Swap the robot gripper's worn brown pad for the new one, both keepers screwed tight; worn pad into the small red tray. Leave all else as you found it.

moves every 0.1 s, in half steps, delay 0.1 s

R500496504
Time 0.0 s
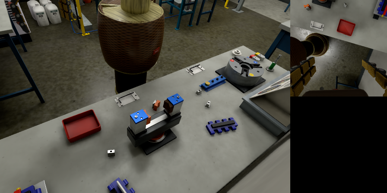C547 R425577395500600500438500422132e474452470

R501500503
R501508503e497512497
R501520503e497524497
R500532504e499538497
R498540504e497544497
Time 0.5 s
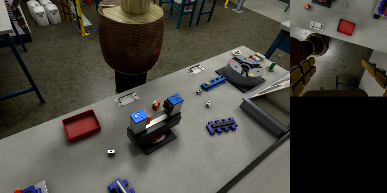C547 R425579395500600500438500422132e474454469

R498548504e496548494
R501550503e494548493
R501546503e496546494
R501542503e497544497
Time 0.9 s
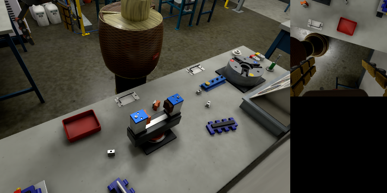C547 R425589395500600500438500422132e473463469

R499536502e498544499
R500542504e497546497
R500540504e497546497
R500540504e497544497
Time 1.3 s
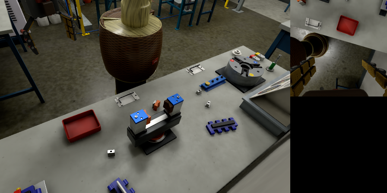C547 R425599395500600500438500422132e473474469

R499538502e497544497
R499538502e497544497
R501540503e497544497
R501538503e499544497
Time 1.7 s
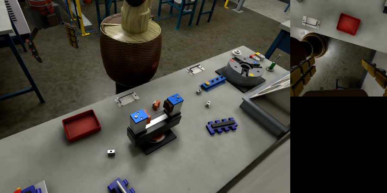C547 R425607395500600500438500422132e473480469

R501538503e499544497
R499540502e497544497
R498540504e497544497
R500540504e499544497
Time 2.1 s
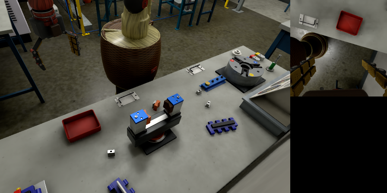C547 R425616395500600500438500422132e473491469

R501538503e498544499
R501538503e499544497
R499536502e499544497
R499528502e501542503
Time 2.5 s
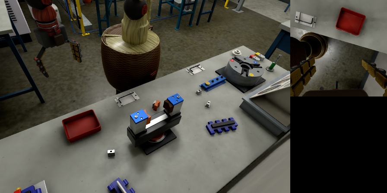C547 R425625395500600500438500422132e473500469

R499516502e501530503
hold
hold
hold
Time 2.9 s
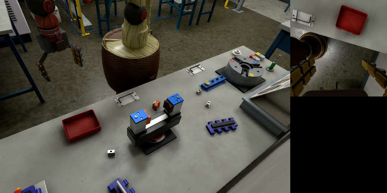C547 R425628395500600500438500422132e474504470

hold
hold
R505500504500498500460
R518508508498490499460
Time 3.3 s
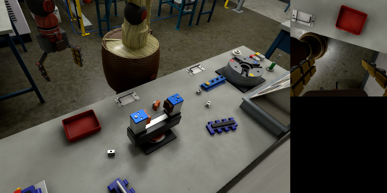C547 R425628395500600500438500422132e474503470

R538518513498478499460
R564530518496462498500
R587542521496450498500
R603550524495442498460
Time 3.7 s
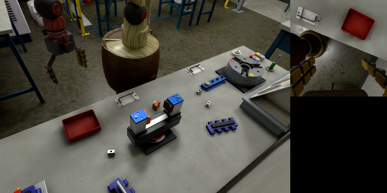C547 R432632397500600499450499413129e477503471

R609554525495438498460
R611554526495436498460
R611556526494436499460
R613556526492434499460
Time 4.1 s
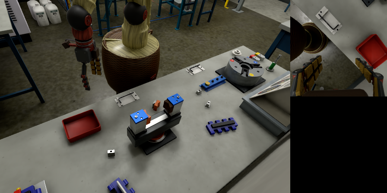C547 R457645402502600496497496400092e485503474

R610554527492436499460
R600548525492440499460
R589544522495448498460
R567532517496462498460
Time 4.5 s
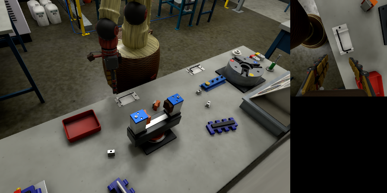C547 R476655406503600493535492407060e489504474

R543520511496474498467
R521508507
R506500505499496497500
hold
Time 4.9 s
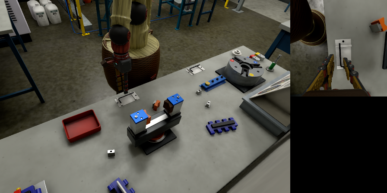C547 R486660408505600492553490416024e491505473

hold
hold
R501498503
hold
R500496504
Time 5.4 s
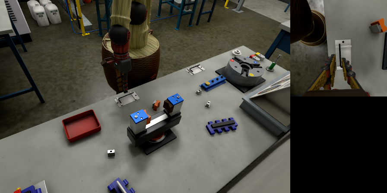C547 R487660408505599492553490416018e491505473

hold
R500496504
hold
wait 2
R504516495
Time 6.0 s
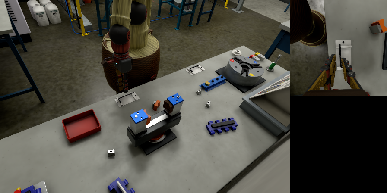C547 R487660409505599492553490416018e491505473

R507536490500498500500
R507546490
R504538491
R501520498
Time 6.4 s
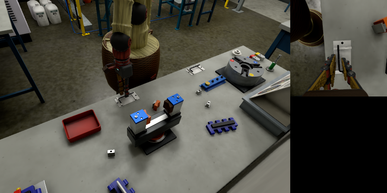C547 R488668406505600492554491417018e490510464

R500504504
hold
R501496503498500499482
R500498500
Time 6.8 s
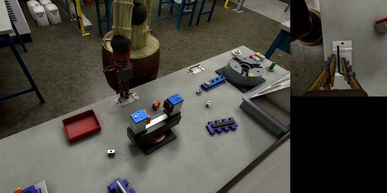C547 R488669406506599492554490417018e490510464

hold
hold
hold
hold
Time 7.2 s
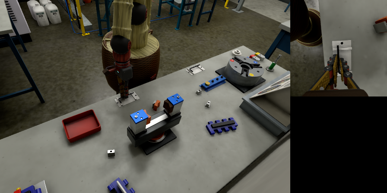C547 R488669406506599491554490417005e490510464

hold
hold
hold
hold
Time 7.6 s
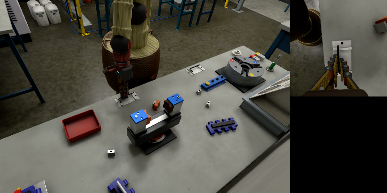C547 R488669406506599491554490417004e490510464

hold
hold
R498496504
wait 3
R499476502499506497500
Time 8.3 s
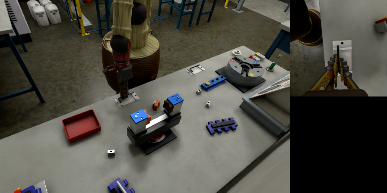C547 R488669406506599491554490417004e490510464

R502454501497516492500
R508426493496532480500
R517412486497546472500
R529412469499558462500
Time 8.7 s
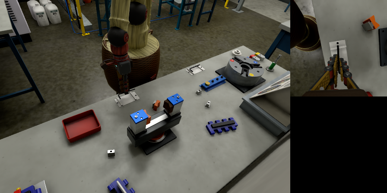C547 R490657405515598487535482408004e490505475

R540422459501564454500
R545430452503568449500
R545430452506568448500
R547430453511564446500
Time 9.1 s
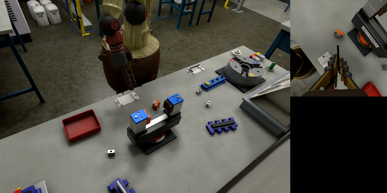C547 R497644397534591478490481402004e490504480

R546430455515562443500
R545430454520560441500
R545430454522558440500
R545430452528554438500
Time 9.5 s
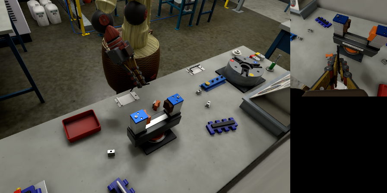C547 R506631387555577469446504416004e489503480

R545430454530550437500
R545432454534546434500
R547438453534542434500
R548446451536538433500
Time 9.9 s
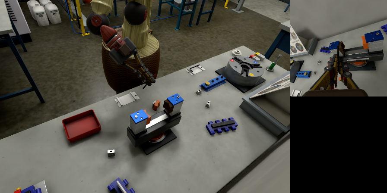C547 R515617377573557461433548444004e487503475

R551458450541534433500
R552470447544528430500
R553480445544524430500
R553492445544520430500
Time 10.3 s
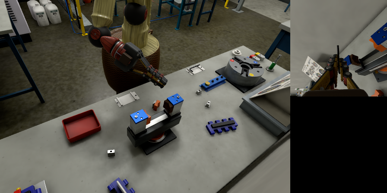C547 R527609365585529457460590481004e484509460

R551504450542516436500
R534522467529508454500
R517532486515504476500
R504522500
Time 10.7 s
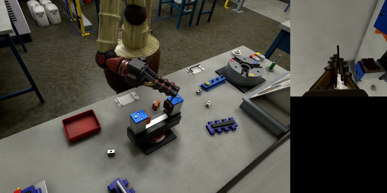C547 R534612357589511455489599503004e484516447

Re499506478
R500498504
hold
hold
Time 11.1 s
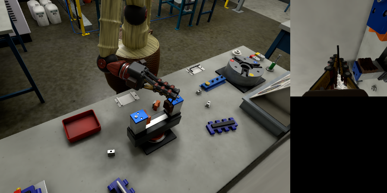C547 R535615357588510454491599504004e484519443

hold
hold
R500500504
R502502505501500498500
R504504506
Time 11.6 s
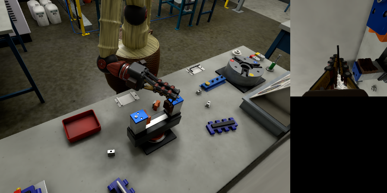C547 R535615357588510455491599504004e484519443

R504504506
R506506507
R504504506
R502504505
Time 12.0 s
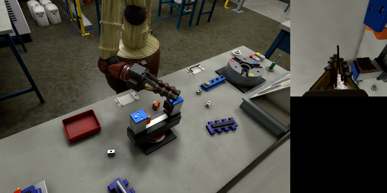C547 R536617358589510455492600505004e484520442

R500502504
hold
R501498503
R501498503
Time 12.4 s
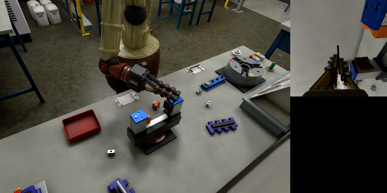C547 R536618358589510455492600505004e484520441

R498500504
R498500504
R498500504498502499500
R501498503
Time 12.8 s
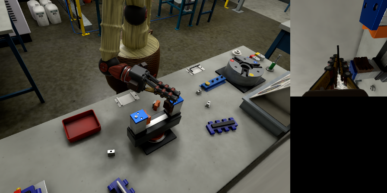C547 R536618358588509454492600505004e484521441

R501498503
hold
R501498503
R501500503500500500500
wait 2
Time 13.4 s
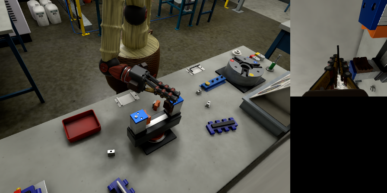C547 R536619358588509454492600505004e484521440

R501502503
hold
R501496503
hold
hold
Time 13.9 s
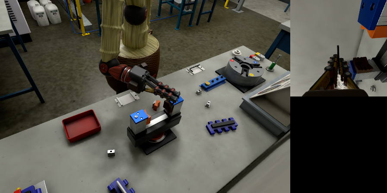C547 R536619358588509454492600505004e484521440

hold
hold
hold
R499496502500500500510
R499496502500500500509
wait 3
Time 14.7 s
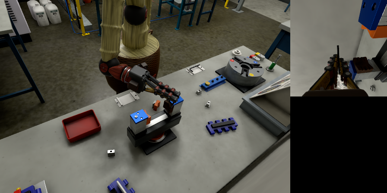C547 R536619358589510454492600505005e484521440

hold
R500496504
hold
R500496504499500502540
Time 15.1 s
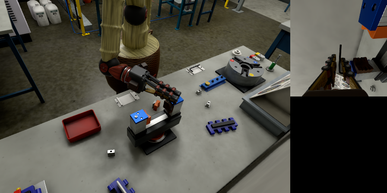C547 R536619358588510454492600505015e484521440

R501498503503500508540
R501496503509500515540
R502496501513500525540
R502496501517500536540
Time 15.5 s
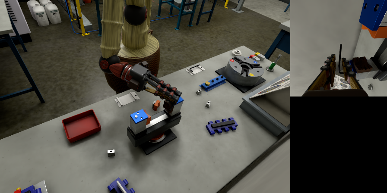C547 R536619358587520455482598510026e485517445

R504496502523500546540
R502494501527500552536
R501496498528500554500
R501498498528500556500
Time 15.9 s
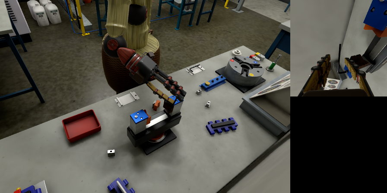C547 R537619357577551461455586524055e490508455

R501496498528500556500
R501494498528500554500
R501496498528500554500
R501498498528498554500
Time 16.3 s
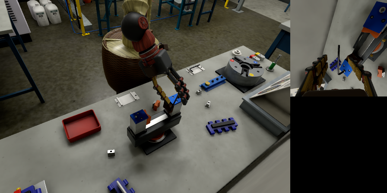C547 R537619356547585476425553539070e498502460

R500498500528498554500
R500500500527500553500
R501500503523500546500
R500500504519500537500
